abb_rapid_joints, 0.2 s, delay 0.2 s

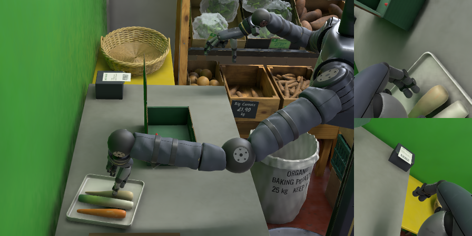R joints 14 62 -4 130 52 -72 28, 490 -301 181, 20 4 -98, 96 20 21, 96, tips 15 -12 123, 23 106 124, 6 107 126, -10 40 66, -21 39 60. L joints 53 38 -19 46 66 -89 -101, 630 451 42, 21 22 -95, -12 97 19, 36, tips 15 -21 124, 24 -72 126, 6 -72 125, -10 -40 66, -21 -39 60. Torso joints 718. Base. Camera 195 1449 954, 22 -82 -52, -96 -29 5
T_ROB_R: MoveAbsJ [14.3,61.8,-4.3,129.8,52.0,-72.0,27.5], vmax, fine, tool0;
T_ROB_R: g_MoveTo 96.0;
T_ROB_R: Set_thumb [15.3,-12.5,122.9];
T_ROB_R: Set_index [23.5,106.0,123.8];
T_ROB_R: Set_middle [6.0,106.6,125.6];
T_ROB_R: Set_ring [-9.8,40.4,66.5];
T_ROB_R: Set_little [-20.9,38.8,60.1];
T_ROB_L: MoveAbsJ [53.5,38.2,-19.4,45.9,65.8,-88.9,-101.2], vmax, fine, tool0;
T_ROB_L: g_MoveTo 36.2;
T_ROB_L: Set_thumb [14.8,-21.0,124.0];
T_ROB_L: Set_index [23.7,-72.0,125.5];
T_ROB_L: Set_middle [6.2,-72.4,125.4];
T_ROB_L: Set_ring [-9.8,-40.1,66.3];
T_ROB_L: Set_little [-21.5,-39.3,59.9];
Set_torso [718.1];
Set_base [0.0,0.0,0.0];

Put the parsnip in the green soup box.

T_ROB_R: MoveAbsJ [14.7,61.7,-4.7,129.7,51.9,-72.1,27.6], vmax, fine, tool0;
T_ROB_R: Set_thumb [15.6,-11.8,122.5];
T_ROB_R: Set_index [23.5,106.2,123.8];
T_ROB_R: Set_middle [6.1,106.0,125.4];
T_ROB_R: Set_ring [-9.8,40.1,66.4];
T_ROB_R: Set_little [-20.7,38.8,60.1];
T_ROB_L: MoveAbsJ [52.7,37.4,-19.5,43.4,65.5,-86.8,-103.3], vmax, fine, tool0;
T_ROB_L: Set_thumb [15.0,-20.8,124.0];
T_ROB_L: Set_index [23.6,-72.1,125.5];
T_ROB_L: Set_middle [6.1,-72.5,125.4];
T_ROB_L: Set_little [-21.3,-39.3,60.0];
